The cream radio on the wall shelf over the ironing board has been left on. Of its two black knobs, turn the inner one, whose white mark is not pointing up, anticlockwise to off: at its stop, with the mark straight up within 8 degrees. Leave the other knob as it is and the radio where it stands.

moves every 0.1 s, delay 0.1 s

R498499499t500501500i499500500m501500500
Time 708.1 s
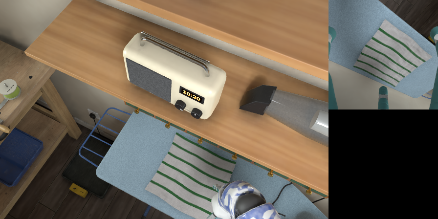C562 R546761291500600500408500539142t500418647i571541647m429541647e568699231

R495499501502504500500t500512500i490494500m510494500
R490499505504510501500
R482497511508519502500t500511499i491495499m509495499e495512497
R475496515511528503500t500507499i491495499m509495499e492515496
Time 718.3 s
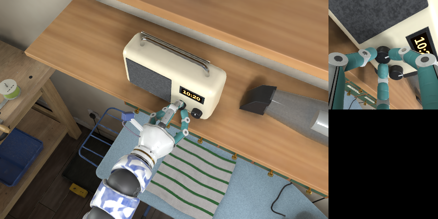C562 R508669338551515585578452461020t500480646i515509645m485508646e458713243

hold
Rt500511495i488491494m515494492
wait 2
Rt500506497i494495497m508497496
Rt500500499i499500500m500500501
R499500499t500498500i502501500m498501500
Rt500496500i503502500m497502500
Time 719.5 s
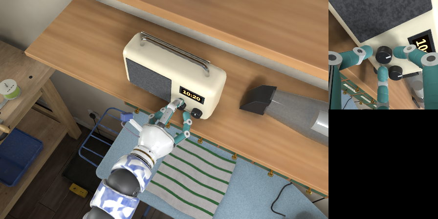C562 R508669338551515584577448462040t500472646i524515646m476513646e458713243

hold
Rm500501500
R498499497
R496498495
R494498491
R491497486
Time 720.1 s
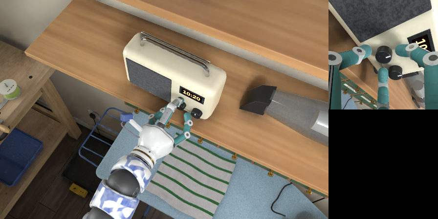C562 R507669338551515584577448462042t500471646i525515647m475514646e458713243

R488496479
R483494472
R481493466
R479492464
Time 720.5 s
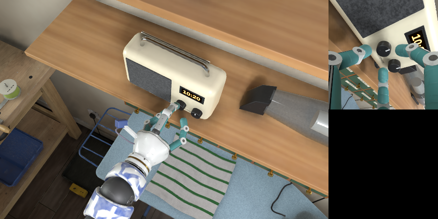C562 R503668332551515585577448463042t500471646i525515647m475514646e455714238

R481493468
R484494475
R489496482
hold
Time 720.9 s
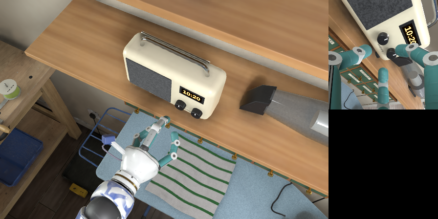C562 R498666322551515585577448463042t500471646i525515647m475514646e451714233

hold
hold
hold
hold
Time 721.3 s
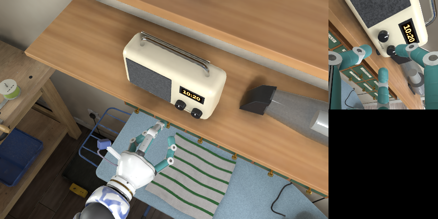C562 R497666320551515584577448463042t500471646i525515647m475514646e451714232

hold
hold
hold
hold
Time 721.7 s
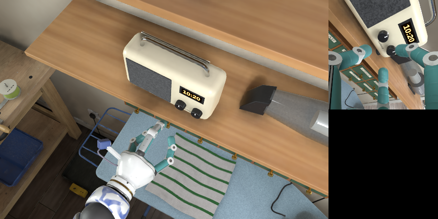C562 R497666320551515584577448462042t500471646i525515647m475514646e451714232

hold
hold
hold
hold
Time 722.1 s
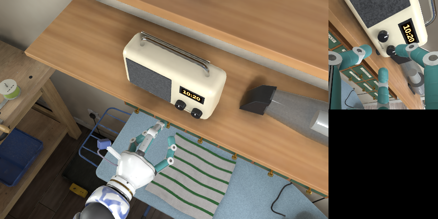C562 R497666320551515584577448462042t500471646i525515647m475514646e451714232

done
